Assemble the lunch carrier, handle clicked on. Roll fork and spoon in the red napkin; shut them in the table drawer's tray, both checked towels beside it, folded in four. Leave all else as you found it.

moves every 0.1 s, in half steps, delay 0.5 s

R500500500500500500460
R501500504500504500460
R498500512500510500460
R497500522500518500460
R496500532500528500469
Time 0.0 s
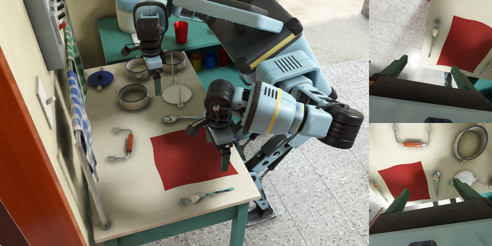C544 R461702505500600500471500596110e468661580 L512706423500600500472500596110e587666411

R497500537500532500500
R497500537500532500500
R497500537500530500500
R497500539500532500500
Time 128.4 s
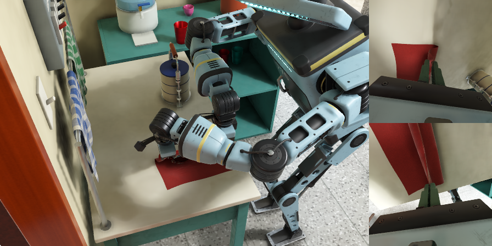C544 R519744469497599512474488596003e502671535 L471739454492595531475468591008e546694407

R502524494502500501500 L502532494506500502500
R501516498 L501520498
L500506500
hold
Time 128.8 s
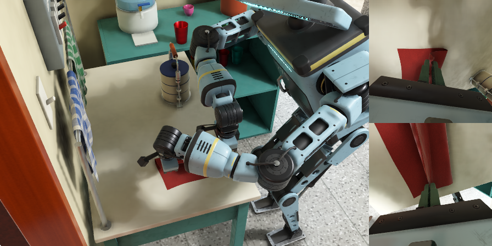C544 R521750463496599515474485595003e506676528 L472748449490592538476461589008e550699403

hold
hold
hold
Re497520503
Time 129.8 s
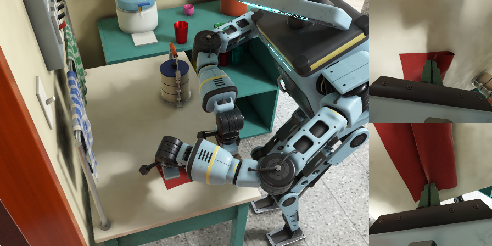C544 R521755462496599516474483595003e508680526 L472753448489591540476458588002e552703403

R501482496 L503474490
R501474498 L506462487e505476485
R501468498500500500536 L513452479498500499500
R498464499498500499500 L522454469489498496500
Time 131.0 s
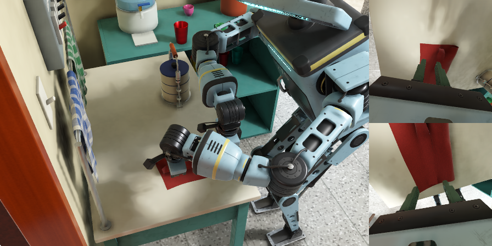C544 R521743460497599512474487596061e507679528 L480739436492596526474473593024e556693395

R498496501
R500500500
hold
R500500500500500500474
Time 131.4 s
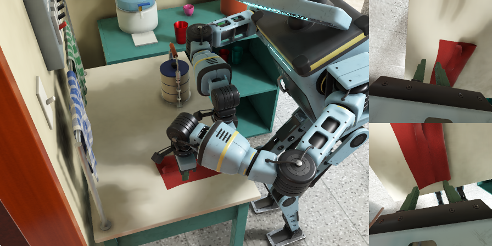C544 R519736462499600502474498597061e502677536 L488733426498600505471494596024e559687391

R491504501
R478510504
R462518507
R449522510
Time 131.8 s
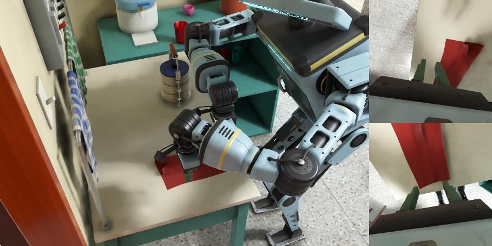C544 R519735463500600500474500597061e501676537 L490731424499600500470500596024e559686391

R445524510
R445524510
R449528510
R453532509499498502500
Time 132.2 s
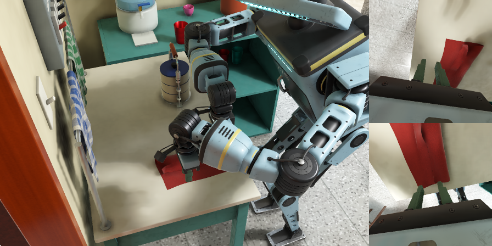C544 R516736463500600500474500597035e501677538 L490731424499600500470500596024e559686391

R469542505
R485550502
R496548501
R500538500
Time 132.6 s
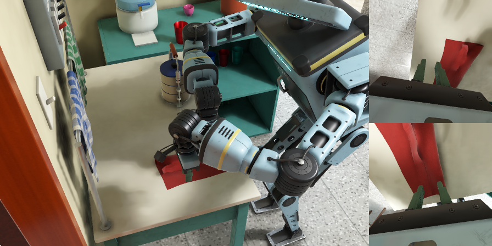C544 R505741465500600500474500597035e499680542 L490731424499600500470500596024e559686391

R500520500
hold
hold
hold
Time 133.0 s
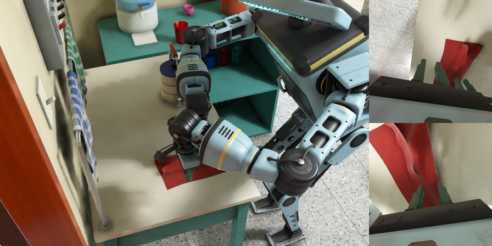C544 R498749467500600500473500596035e499684543 L490731424499600500470500596024e559686391

R500500500500500500497
hold
R500500500500500500497
hold
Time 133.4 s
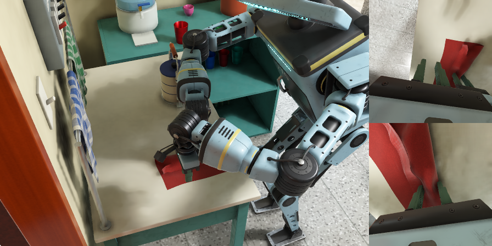C544 R498755467500600500473500596035e499687543 L490731424499600500470500596024e559686391

R500500500500500500497
hold
hold
hold
R500500500500500500497
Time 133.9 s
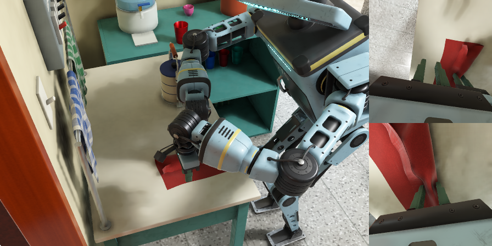C544 R498755467500600500473500596029e499687543 L490731424499600500470500596024e559686391

hold
R500500500500500500497
hold
hold
hold
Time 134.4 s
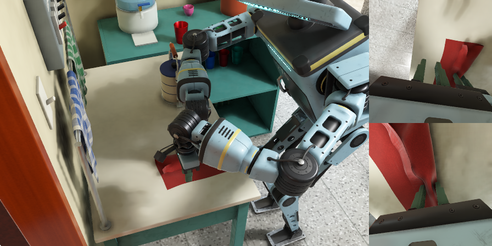C544 R498755467500600500473500596026e499687543 L490731424499600500470500596024e559686391

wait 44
R500500500500500500497
hold
hold
R500500500500500500497
hold
R500500500500500500497
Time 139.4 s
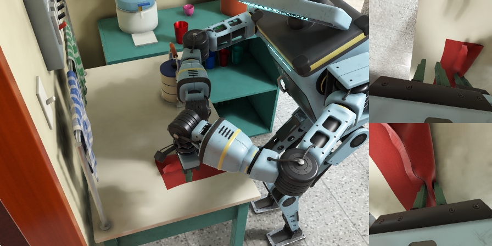C544 R498755467500600500473500596020e499687543 L490731424499600500470500596024e559686391

hold
R500502500500500500497
hold
hold
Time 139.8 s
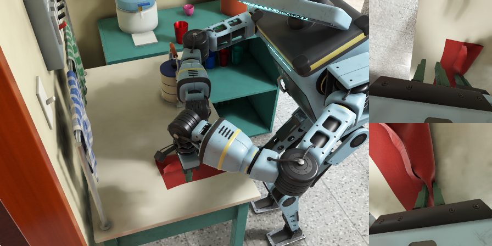C544 R498755467500600500473500596014e499687543 L490731424499600500470500596024e559686391

hold
hold
hold
hold
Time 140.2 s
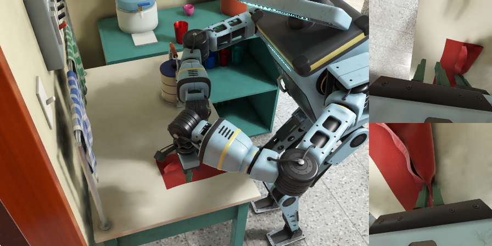C544 R498755467500600500473500596012e499687543 L490731424499600500470500596024e559686391

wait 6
R506498502
R511496504
R519496506500502500497
R525496508
R529498509
R529500509
R529500509
R529500509
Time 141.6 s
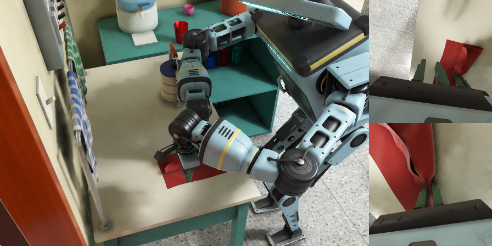C544 R499755467500600500473500596011e499687543 L490732424499600500470500596024e559686391

R527500508
R527500508
R529500509
R527500508
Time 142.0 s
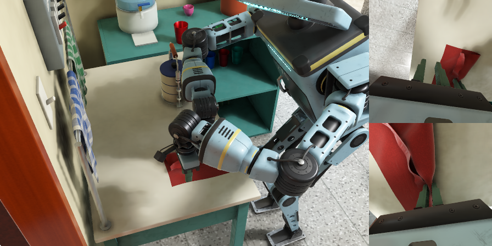C544 R505754469499600500474500597010e498687544 L490731424499600500470500596024e559686391

R521502506
R515502505
R510500503
hold
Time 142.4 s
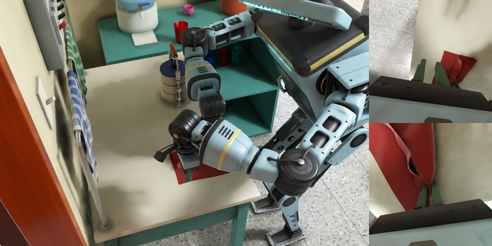C544 R511754471499600500474500597009e498687545 L490731424499600500470500596024e559686391

hold
hold
R504500501
R508500502
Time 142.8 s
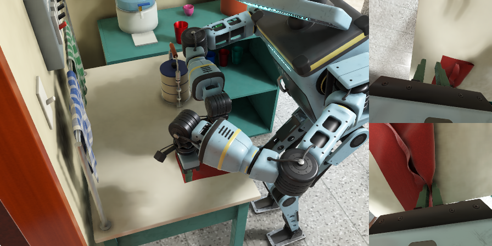C544 R516754472499600500474500597010e498687546 L490731424499600500470500596024e559686391

R508502502
R504504501
hold
hold
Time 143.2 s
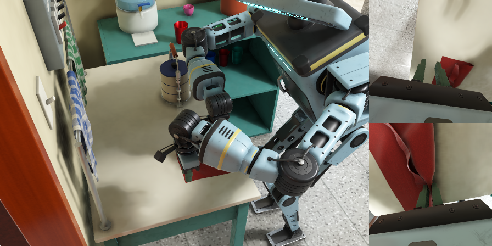C544 R516754472499600500474500597010e498687546 L490731424499600500470500596024e559686391

hold
hold
hold
R500504500501498498521
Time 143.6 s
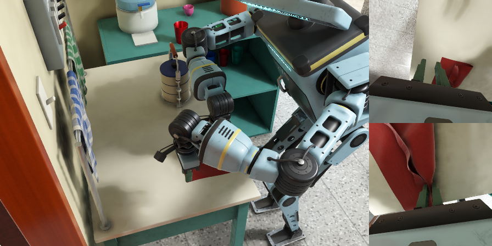C544 R517754473499600500474500597010e498687546 L490731424499600500470500596024e559686391

hold
R500502500500500500500
hold
R500492500
R500476500
R499456502
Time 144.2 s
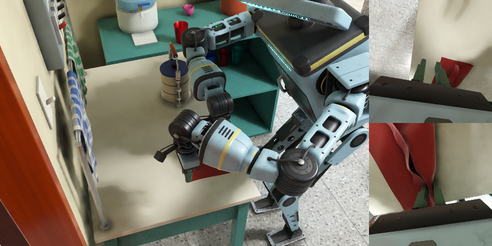C544 R517754473500600500474500596017e498687546 L490731424499600500470500596024e559686391

R496440507
R491434516500498500500
R484438531500494500500
R478446545500492500500
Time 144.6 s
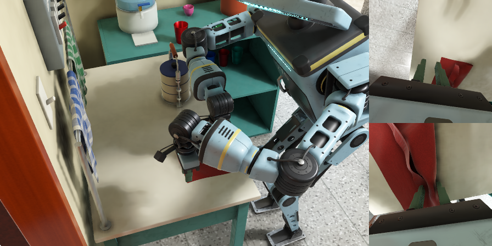C544 R517754473500600500474500596031e498687546 L490731424499600500470500596024e559686391

R473452554500490500500
R470454558501490498500
R469456560501490498500
R469456560500490500500e493468565
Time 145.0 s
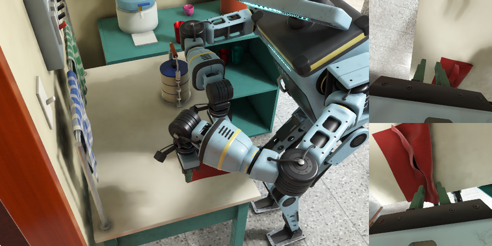C544 R516741475500600500472500596031e496681548 L490731424499600500470500596024e559686391

R471456560502490501500e495470563
R472456558502490501500e498476562
R470458558501490498500
R472460552501490498500
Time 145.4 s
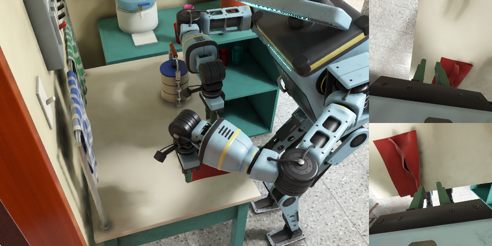C544 R511731486500600500467500594031e493675560 L490731424499600500470500596024e559686391

R479470542
R487480528502496501500
hold
R498498501
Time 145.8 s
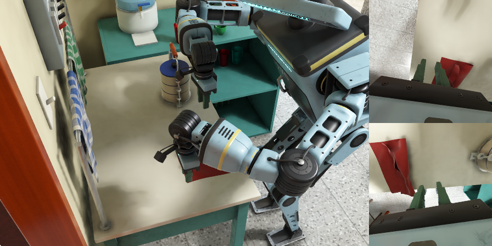C544 R504720500500600500458500591031e492669575 L490732424500600500470500596024e559686391

hold
R500500500
B498500500
B490500500
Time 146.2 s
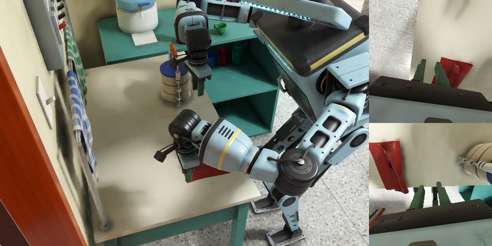C544 R500714508501600500454500589031e493666584 L490731424499600500470500596024e559686391

B479500500
B467500500
B457500500
B449500500
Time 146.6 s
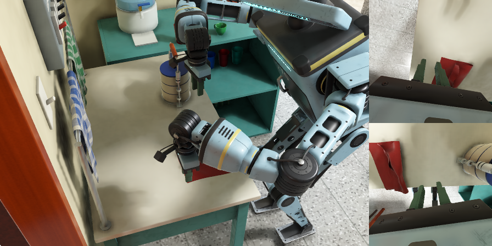C544 R500714508501600500454500589031e493666584 L490732424499600500470500596024e559686391

B442500500
B438500501
B435500501
B435500500
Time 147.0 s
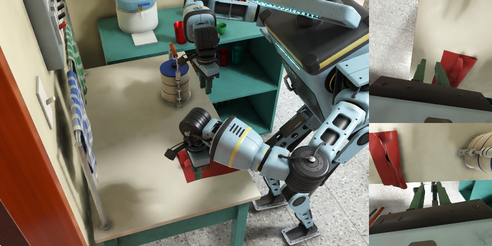C544 R510714511501600501454500589031e501666587 L500732427500600500470500596024e567686393

B437500500
B441500500
B447500500
B454500500
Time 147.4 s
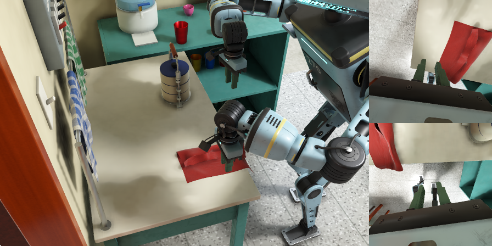C544 R535714519501600500454500589031e524666594 L525731435500600500470500595024e591686400

B464500500
B475500500
B486500500
hold
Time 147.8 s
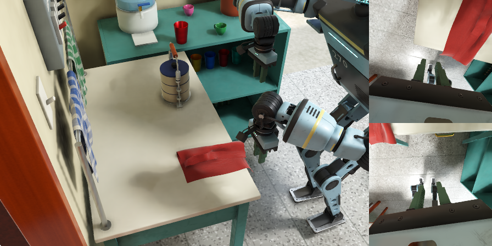C544 R558714526501600500454500589031e550666602 L548731442499600500470500595024e617686408

hold
hold
hold
hold
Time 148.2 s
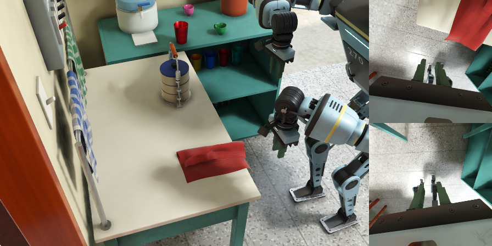C544 R575714531500600500454500589031e566666606 L565731447499600500470500595024e633686413

hold
hold
L499500502499508502516
L500500506497518503500
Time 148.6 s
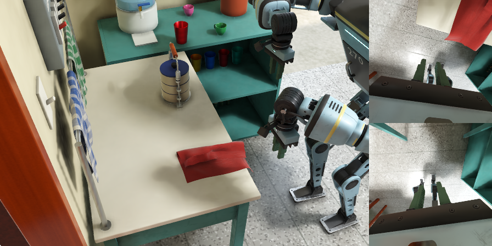C544 R574714531501600500454500589031e567666607 L565732447500600500470500595024e634686413

L501502511496528507500
L498502514495534509500
L498504514495536511500
L498504514495536511500
